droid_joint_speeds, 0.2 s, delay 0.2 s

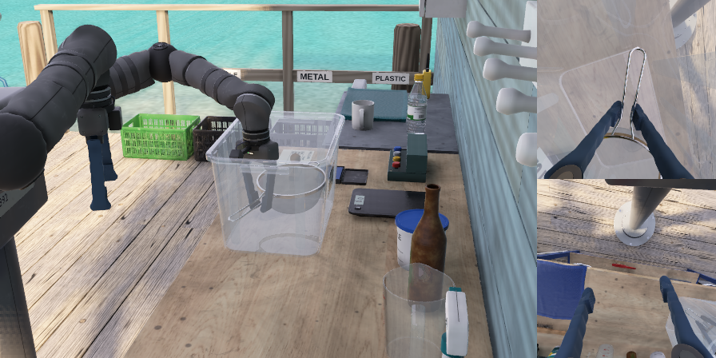R joints 115 34 -79 125 -99 121 -139, 327 -94 269, 0 0 -100, -20 98 0, 124. L joints 107 44 -113 92 -107 93 -107, 577 270 78, 3 0 -100, -83 56 -2, 17. Camera 730 -1185 729, -8 92 -37, 100 8 -2

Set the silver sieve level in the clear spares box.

[0.00, 0.00, 0.00, 0.00, 0.00, 0.00, 0.00, 0.00, -0.03, -0.01, 0.00, -0.01, -0.01, -0.02, 0.01, 1.00]
